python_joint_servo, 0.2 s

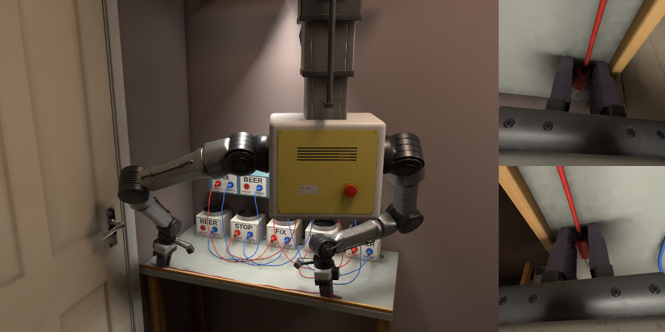R joints 42 18 -116 116 -145 87 41, 155 -46 14, -4 -11 -99, 96 -30 0, 17. L joints 25 73 -70 88 55 -48 102, 344 575 16, 6 20 -98, -95 30 0, 21. Torso joints 537. Base. Camera -1231 137 838, 96 6 -26, 6 -100 -1
right.servo_j([0.739, 0.318, -2.016, 2.032, -2.525, 1.524, 0.708])
right.gripper.move(0.017)
left.servo_j([0.434, 1.280, -1.228, 1.530, 0.954, -0.838, 1.786])
left.gripper.move(0.021)
torso.move(0.537)
base.move(0.000, 0.000, 0.000)

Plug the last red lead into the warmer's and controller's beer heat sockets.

right.gripper.move(0.000)
left.servo_j([0.435, 1.280, -1.228, 1.530, 0.955, -0.839, 1.785])
left.gripper.move(0.000)
